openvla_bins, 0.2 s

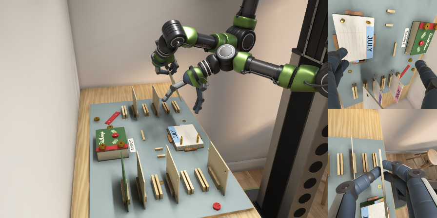R 22 -161 1184, 23 33 92, 91 -41 -8, 0, tips 0 -8 144, 12 6 146, -12 6 146. L 66 -20 1049, -42 81 40, -89 -28 -37, 120, tips 0 69 145, 12 -68 147, -12 -68 146. Base. Camera 1484, 1 -88 -48

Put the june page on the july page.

117 139 116 136 145 109 0 128 128 128 128 128 128 128 128 128 116 111 134 129 119 152 242 128 128 128 128 128 128 128 128 128 128 128 128
